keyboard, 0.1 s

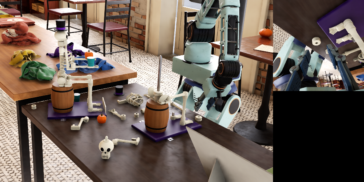R 326 654 1555, -17 81 57, -96 0 -28, 48. Base. Camera 741, 2 36 93, 100 -4 0

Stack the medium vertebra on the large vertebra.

> f4 w3
